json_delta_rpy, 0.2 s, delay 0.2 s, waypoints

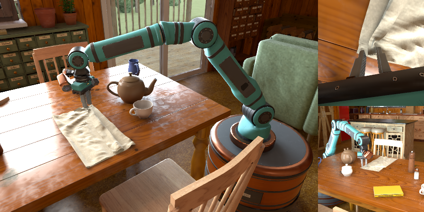R 979 -129 787, -1 0 -100, 65 76 -1, 24. Camera 979 909 1331, -29 -82 -49, -94 33 0

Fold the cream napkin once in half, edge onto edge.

{"arm": {"position": {"x": 14.2, "y": 22.7, "z": 34.0}, "rotation": {"roll": 0.3, "pitch": -0.7, "yaw": -0.1}, "grip": 0.09}}
